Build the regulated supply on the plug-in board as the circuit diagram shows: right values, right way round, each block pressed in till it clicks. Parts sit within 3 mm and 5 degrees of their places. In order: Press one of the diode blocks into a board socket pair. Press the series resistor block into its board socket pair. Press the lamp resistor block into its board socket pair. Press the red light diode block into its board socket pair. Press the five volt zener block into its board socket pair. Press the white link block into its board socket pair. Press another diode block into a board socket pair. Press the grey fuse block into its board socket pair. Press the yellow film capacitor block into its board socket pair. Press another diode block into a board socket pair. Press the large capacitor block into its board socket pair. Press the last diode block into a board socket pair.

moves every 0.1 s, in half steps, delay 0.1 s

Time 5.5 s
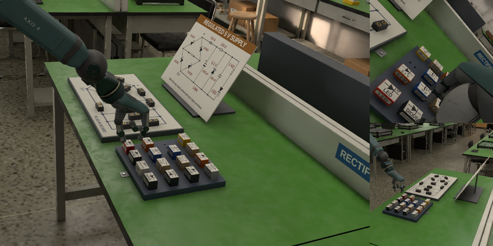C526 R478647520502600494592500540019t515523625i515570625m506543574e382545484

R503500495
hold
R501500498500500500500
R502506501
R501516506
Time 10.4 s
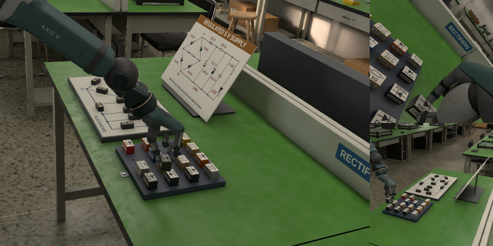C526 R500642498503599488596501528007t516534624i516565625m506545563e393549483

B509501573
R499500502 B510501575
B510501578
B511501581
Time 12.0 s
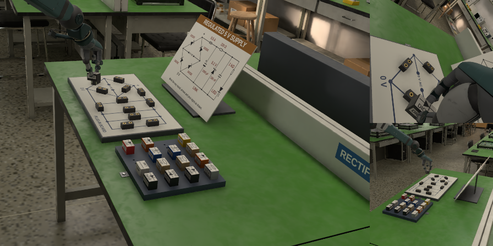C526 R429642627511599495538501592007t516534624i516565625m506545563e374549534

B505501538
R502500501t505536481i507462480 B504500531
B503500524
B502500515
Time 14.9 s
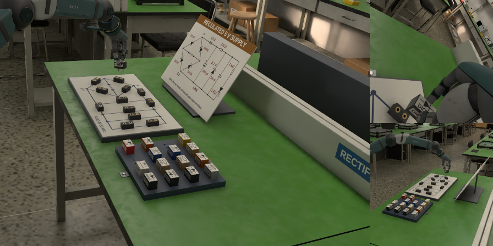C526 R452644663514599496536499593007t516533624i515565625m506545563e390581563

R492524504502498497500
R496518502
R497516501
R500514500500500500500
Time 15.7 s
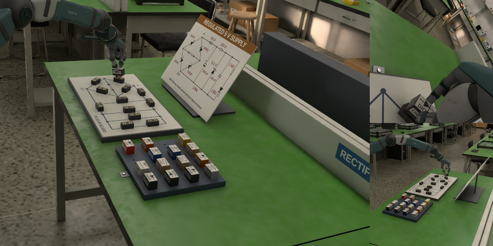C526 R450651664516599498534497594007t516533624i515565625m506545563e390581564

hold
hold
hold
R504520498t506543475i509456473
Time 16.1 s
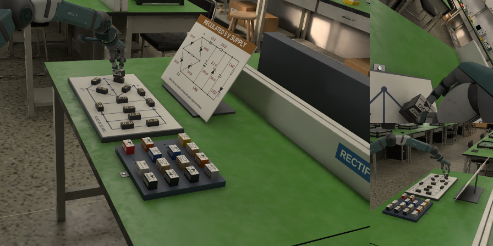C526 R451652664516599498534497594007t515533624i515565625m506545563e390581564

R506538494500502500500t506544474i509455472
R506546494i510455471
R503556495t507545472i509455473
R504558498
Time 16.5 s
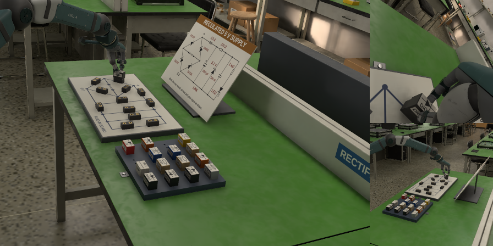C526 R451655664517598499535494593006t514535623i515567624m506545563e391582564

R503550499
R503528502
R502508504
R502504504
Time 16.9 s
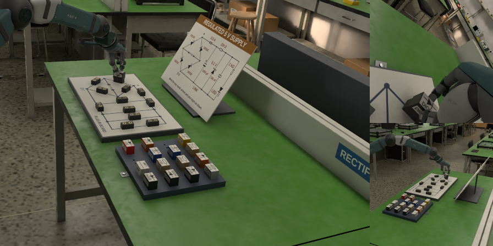C526 R451655663517599499535495593005t514537622i515568624m506545563e390582564

hold
hold
R504506508t506534482i507462483
R505504511t502512496i502486497
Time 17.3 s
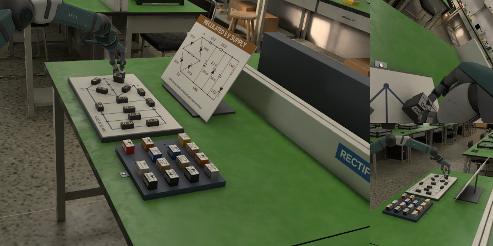C526 R451655663516599498535496594005t514536623i515568624m506545563e390582564

R505490511t500500499i500502500
R505474503t500500499i500505500
R509464490t500502499
R515462467501504498500
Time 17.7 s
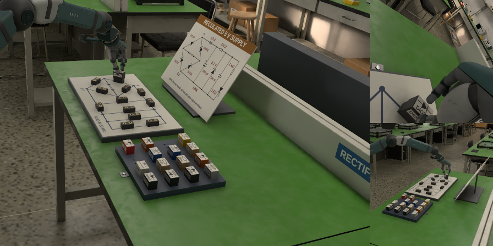C526 R452651664516599497535497594011t515531623i515569624m506545563e391583564

R529478432498508499500t500493501i500503501m500499504
R542488405498510499500t500491501i500500501m500498507
R549494388498514499500m500499508
R549498384498516499500m500500506
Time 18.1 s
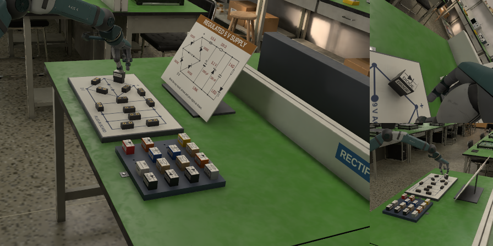C526 R458647649517598496541497591016t515526624i515571625m506543568e391572556

R551500382497516501500m500500502
R552500383496516499500m500500502
R552500383497516498500t501499501m500500502
R553500382498518499500
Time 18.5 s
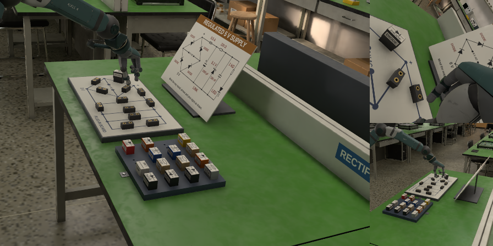C526 R470647621517598493552497585018t515524624i515570625m506543573e391560541

R553500382498518499500
R553500382497518501500m500501501
R553500382497518501500
R554498380498520499500
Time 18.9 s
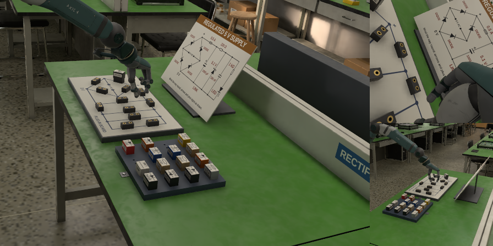C526 R480647596516598489564498577019t515523625i515570625m506543574e392555531

R553500382498520499500
R552500380497520501500
R553500379496520499500
R554500380498520499500
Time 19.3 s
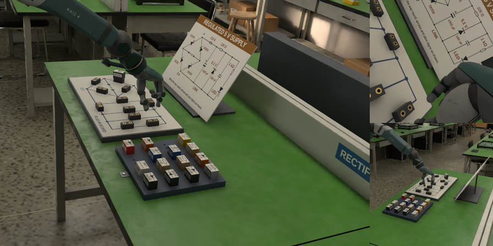C526 R489647574515598486573499568019t515523625i515570625m506544574e393553524

R554500380498520499500
R552500380497520501500
R553500379497520501500
R553500379498520499500
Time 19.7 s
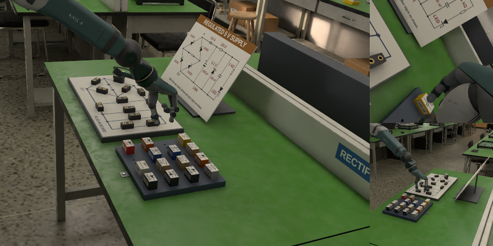C526 R499647549513598482583499556019t515523625i515570625m506544574e396553516

R552500380498520499500
R548500385497518501500
R537500409497514501500
R525500437498510499500
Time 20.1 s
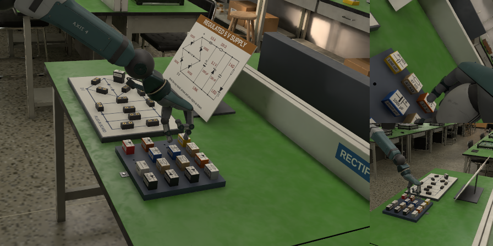C526 R509647525510597479590500544019t515523625i515570625m506544574e401555509

R512500467
hold
hold
hold
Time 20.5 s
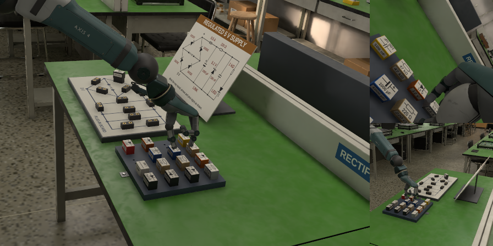C526 R511647519510597478591500541019t515523625i515570625m506544574e403556506

R503510499
R504522501
R506534502
R505538503
R503542502
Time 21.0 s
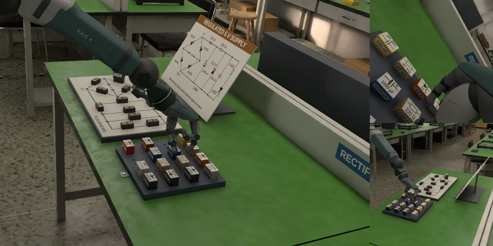C526 R512651519510597478591500541019t515523625i515570625m506544574e405557507

R502538501t500506500i500496500
R500530500
R500518500t500506500i500496500
R500510500t500505500i500496500
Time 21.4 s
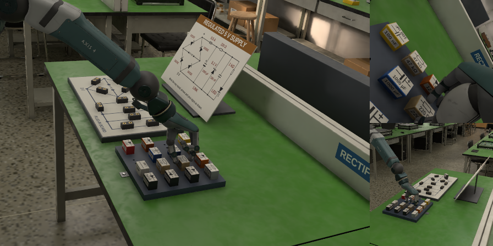C526 R513659520510597478591500541013t516528625i515567625m506544574e409561507

Rt500505500i500496500
Rt500507498i500494498
Rt502522492i503479493m500500497
Rt504535483i506466484
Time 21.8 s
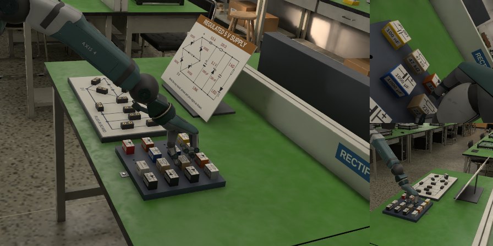C526 R513660520510597478591500541008t515531624i515565625m507544573e409561507

Rt505539480i508463480m500500497
R499498502t505539480i508462480m500500497
R499490502m500500497
R500476500i508462480m500500497
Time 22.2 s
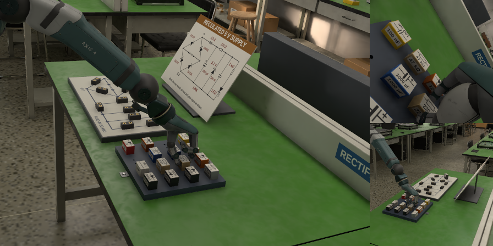C526 R513660520510597478591500541007t516533624i515564625m507544570e409561507

R500454500m500500497
R501438498
R497438491502504501500m500500497
R492448476502508501500
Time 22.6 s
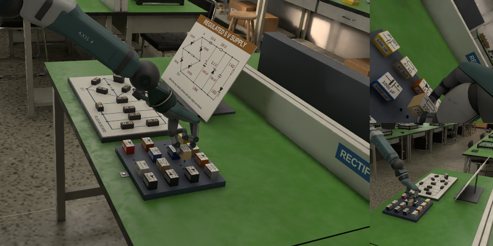C526 R513650519510597479591500541007t516533624i515564625m507544567e406558507

R486460445504516501500m500500497
R479468416508524503500
R473480397509530504500
R470494391511532502500
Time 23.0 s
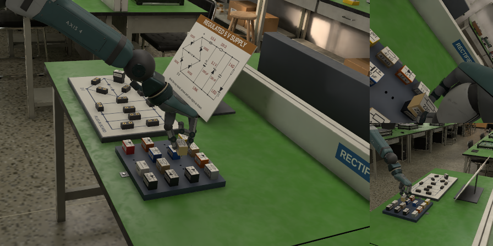C526 R508642504505598483597500525007t516533624i515564625m507544563e398552501

R470500391509532501500
R472500394509532501500
R478500415506526502500
R484500441504516501500
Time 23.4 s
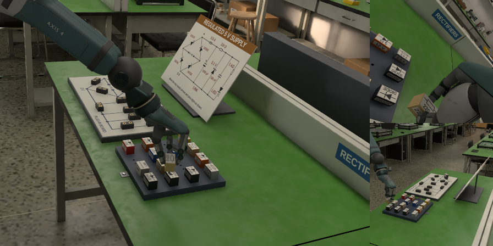C526 R502642485501599488600499504007t516533624i515564625m507544563e395550496

R492500468502508501500
hold
hold
hold
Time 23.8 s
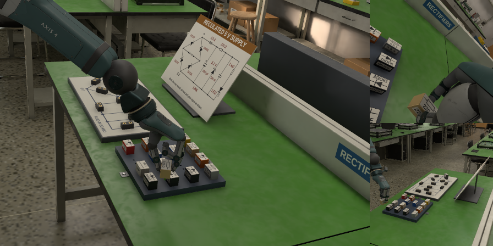C526 R501642480500599489600500499007t516533624i515564625m507544563e394549494

hold
B506500506
B517500515
B530501526
B542501536
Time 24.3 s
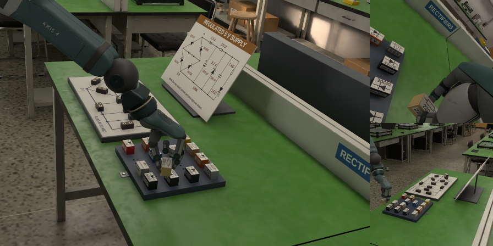C526 R501642485500599490600500501007t516533624i515564625m507544563e394549498

R499500502 B551502544
B558503551
R499498504 B562503555
R499498502 B565503555
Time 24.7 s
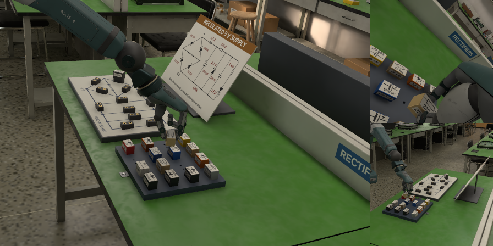C526 R502642532502599490599500516007t516533624i515564625m507544563e394549532

B565503556
B563503555
B558503551
B551502544
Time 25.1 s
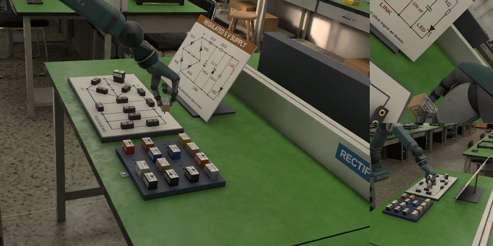C526 R494642584504599490595500532007t516533624i515564625m507544563e388549566

B541502535
R501500498 B530501526
B518501515
R501500496
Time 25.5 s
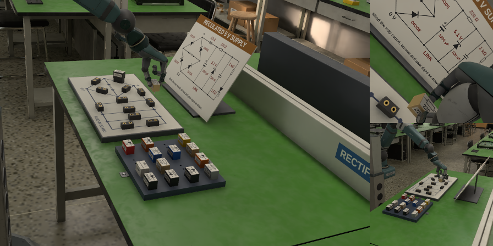C526 R486642612505599490592500540007t516533624i515564625m507544563e383549581

hold
hold
Rt504538480i508461479m500501499
hold
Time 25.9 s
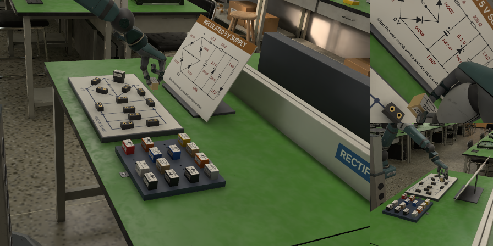C526 R486642614505599490591500541007t516533624i515564625m507544563e382549582

hold
R498510503501500498500
R494524508502500497500
R494534508502498497500
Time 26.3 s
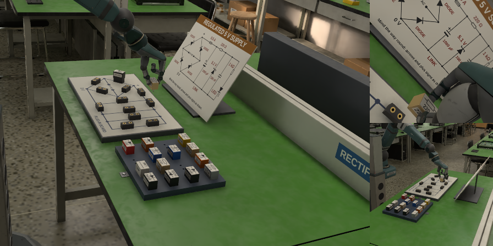C526 R485642615505599491591499541007t515533624i515564625m507545562e383549583

R496536507502498497500
R497532505
R498526503
R500520500500500500500
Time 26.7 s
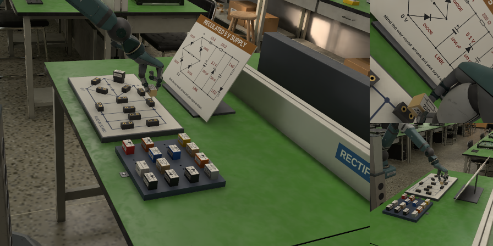C526 R485650616507599492591497541007t515533624i515564625m507545562e384551584

R500516500
R499512502
R498512503
R499508502
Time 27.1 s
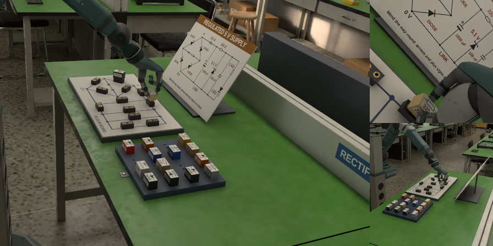C526 R484653617507599492591497542007t515533624i515564625m507545562e386552584

hold
hold
R498518503500498500500t506544474i510455472
R496534507t506545473i510454471
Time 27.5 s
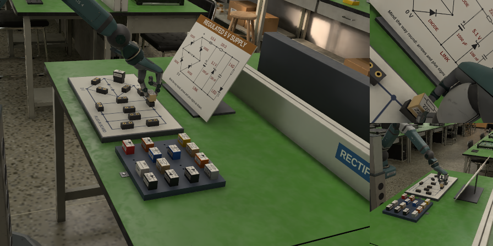C526 R484654617508599492591497542007t515533624i515564625m507545562e386552584

R494540506i510454470
R494546501t507545472i510454471
R496546502
R501542503
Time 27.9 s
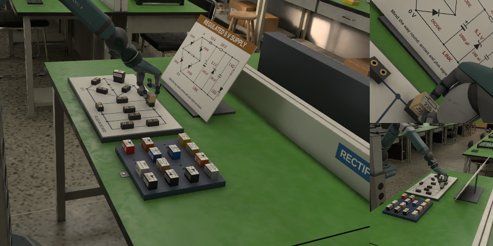C526 R483656617510599492591494542005t514536623i515567624m507545562e387553585

R503522502
R506506502
R508504503
R506504502
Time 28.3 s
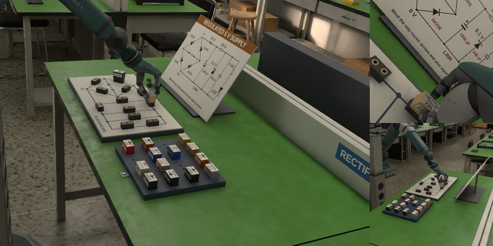C526 R483656617508599492591496542005t515537622i515568624m507545562e387553585

hold
hold
R511504505t503524490i504472491
R514502507t499500500i500499500
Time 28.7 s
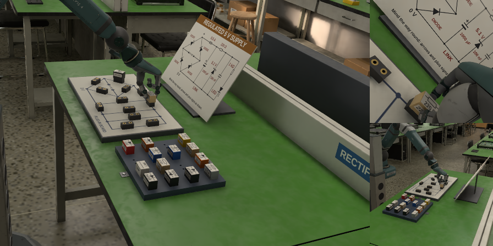C526 R484656617508599492591496542006t515535623i515566624m507545562e387553585

R513490506t500500499i500504500
R509476501t500502499i500506500
R509462490498496496500i500504500
R511456473493492493500t500505498i500501500
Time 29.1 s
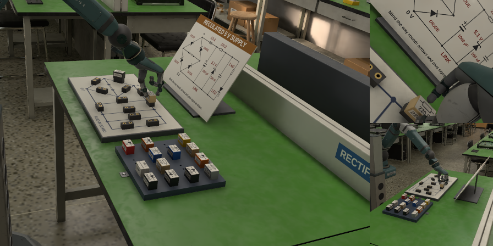C526 R485653617508599491590497542015t515528624i515570624m507545562e387553585

R517468446483486489500t500503498i500498500
R524482422475482483500t500493501m500499505
R527492407472480481500t500491502i500500501m500498507
R527498403468480479500m500498508
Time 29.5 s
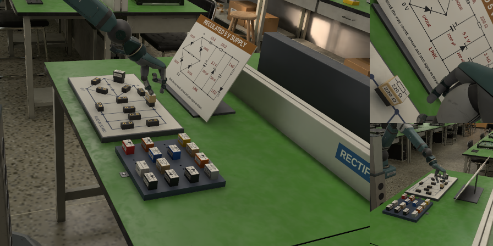C526 R489647604519596479585495553013t515529623i515569625m507544565e384550581

R529502404467480480500t500496501m499500506
R527504407468482483500m500500502
R520504427473486487500m500500502
R513502448481490492500m500500502
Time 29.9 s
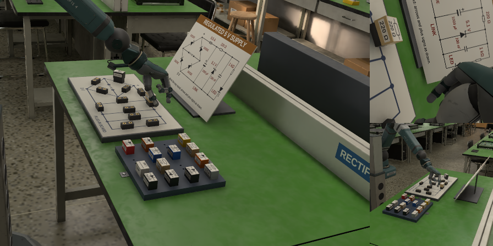C526 R496647583536584460576499566019t515523625i515570625m507543572e385550575

R506500473491496496500
Rm500501502
hold
R501500498
B499500498
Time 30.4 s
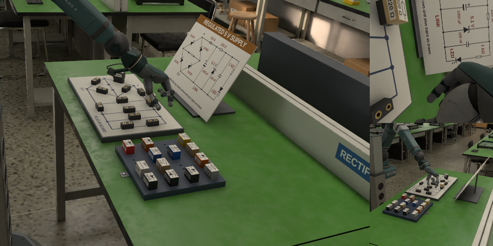C526 R496647580538582457574500567019t515523625i515570625m507543574e386550574

B496500490
B491500475
R499500497 B485501459
B480501447
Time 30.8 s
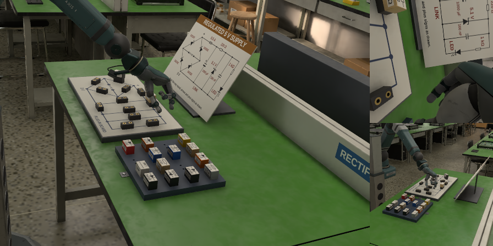C526 R498647572536582456577500564019t515523625i515570625m507543574e387550571

R501500498 B477501442
R500500500 B477501442
B479501444
B483501453
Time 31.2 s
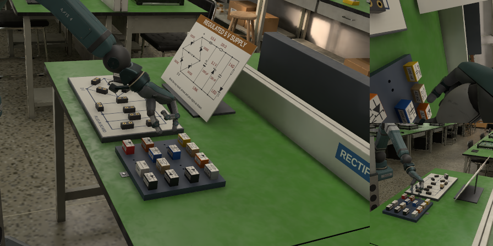C526 R500647534528582450587500549019t515523625i515570625m507543574e391550554

B488500467
B494500483
R501500503
hold
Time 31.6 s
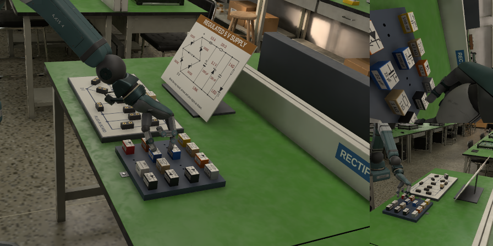C526 R498647513522582448592500540019t515523625i515570625m507543574e391550543

hold
hold
R502510501 B500500500
R505522503
